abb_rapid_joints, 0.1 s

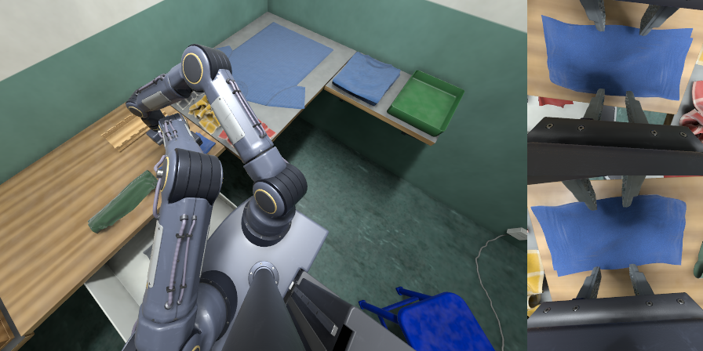R joints 9 59 17 69 -38 66 -157, 573 -193 865, -11 1 -99, 1 100 0, 46. L joints -68 84 -49 67 39 55 24, 469 -190 864, 13 0 -99, -1 -100 0, 34. Torso joints 542. Base. Head -55 66. Camera 7 -51 1532, 23 -33 -91, -82 -57 0
T_ROB_R: MoveAbsJ [8.7,58.9,17.4,69.4,-38.3,65.9,-156.6], vmax, fine, tool0;
T_ROB_R: g_MoveTo 46.3;
T_ROB_L: MoveAbsJ [-68.3,84.1,-48.9,66.7,39.0,55.2,24.4], vmax, fine, tool0;
T_ROB_L: g_MoveTo 33.9;
Set_torso [542.0];
Set_base [0.0,0.0,0.0];
Set_head [-55.0,66.0];

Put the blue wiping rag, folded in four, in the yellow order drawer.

T_ROB_R: MoveAbsJ [9.1,60.2,17.2,69.4,-38.9,64.7,-157.4], vmax, fine, tool0;
T_ROB_R: g_MoveTo 46.8;
T_ROB_L: MoveAbsJ [-68.0,86.4,-48.6,65.8,39.3,53.9,26.0], vmax, fine, tool0;
Set_head [-54.8,66.0];
